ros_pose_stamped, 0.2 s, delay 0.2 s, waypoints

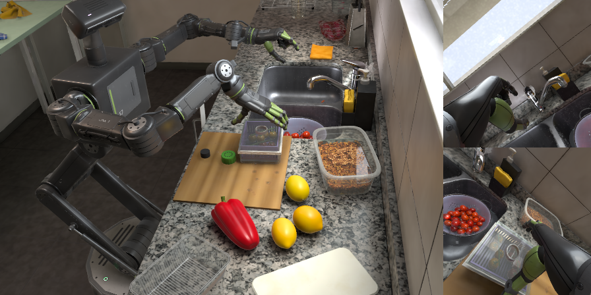R 566 28 100, -1 3 -100, 97 24 0, 96, tips 15 -33 109, 20 127 110, 4 127 112, -13 127 108, -29 120 89. L 559 399 178, 70 3 -71, -71 -4 -71, 36, tips 15 -11 124, 15 -82 125, 6 -43 74, -10 -40 66, -22 -39 59. Base. Camera 969 -1084 859, -36 74 -58, 92 38 -8
right_pose: {position: {x: 0.5664, y: 0.0285, z: 0.0997}, orientation: {x: -0.616, y: -0.787, z: -0.011, w: 0.013}}
right_gripper: {position: 0.0960}
right_thumb: {thumb_x: 0.0153, thumb_y: -0.0328, thumb_z: 0.1089}
right_index: {index_x: 0.0205, index_y: 0.1267, index_z: 0.1097}
right_middle: {middle_x: 0.0037, middle_y: 0.1267, middle_z: 0.1116}
right_ring: {ring_x: -0.0128, ring_y: 0.1269, ring_z: 0.1079}
right_little: {little_x: -0.0290, little_y: 0.1200, little_z: 0.0893}
left_pose: {position: {x: 0.5592, y: 0.3986, z: 0.1780}, orientation: {x: -0.670, y: 0.637, z: -0.264, w: 0.275}}
left_gripper: {position: 0.0364}
left_thumb: {thumb_x: 0.0148, thumb_y: -0.0114, thumb_z: 0.1245}
left_index: {index_x: 0.0146, index_y: -0.0825, index_z: 0.1252}
left_middle: {middle_x: 0.0059, middle_y: -0.0432, middle_z: 0.0743}
left_ring: {ring_x: -0.0102, ring_y: -0.0402, ring_z: 0.0657}
left_little: {little_x: -0.0218, little_y: -0.0391, little_z: 0.0594}
base: {forward: 0.0000, left: 0.0000, turn_left: 0.000}

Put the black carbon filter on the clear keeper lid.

right_pose: {position: {x: 0.5211, y: 0.0047, z: 0.1289}, orientation: {x: -0.616, y: -0.787, z: -0.010, w: 0.014}}
right_gripper: {position: 0.0959}
right_thumb: {thumb_x: 0.0153, thumb_y: -0.0325, thumb_z: 0.1091}
right_index: {index_x: 0.0205, index_y: 0.1271, index_z: 0.1089}
right_middle: {middle_x: 0.0038, middle_y: 0.1269, middle_z: 0.1115}
right_ring: {ring_x: -0.0127, ring_y: 0.1268, ring_z: 0.1074}
right_little: {little_x: -0.0289, little_y: 0.1228, little_z: 0.0866}
left_pose: {position: {x: 0.5595, y: 0.3987, z: 0.1776}, orientation: {x: -0.670, y: 0.637, z: -0.264, w: 0.275}}
left_gripper: {position: 0.0356}
left_thumb: {thumb_x: 0.0150, thumb_y: -0.0108, thumb_z: 0.1244}
left_middle: {middle_x: 0.0059, middle_y: -0.0432, middle_z: 0.0744}
left_ring: {ring_x: -0.0103, ring_y: -0.0404, ring_z: 0.0654}
left_little: {little_x: -0.0217, little_y: -0.0391, little_z: 0.0592}
base: {forward: 0.0004, left: 0.0002, turn_left: 0.000}
